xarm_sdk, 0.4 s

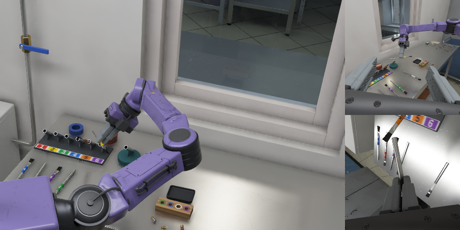R 532 -373 168, 6 61 -79, -5 -79 -61, 8. L 466 37 342, 13 -99 -7, -98 -12 -18, 94. Camera -910 -83 1243, 78 -28 -55, -30 -95 6
right.set_servo_cartesian([532.2, -373.1, 167.6, -142.3, -0.9, -4.5])
right.set_gripper_position(71)
left.set_servo_cartesian([466.3, 36.9, 342.4, -110.8, -78.7, -151.9])
left.set_gripper_position(850)

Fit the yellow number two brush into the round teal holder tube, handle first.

right.set_servo_cartesian([534.7, -400.1, 164.3, -139.0, 22.1, -36.8])
right.set_gripper_position(0)
left.set_servo_cartesian([466.3, 37.2, 342.4, -110.7, -78.7, -151.9])
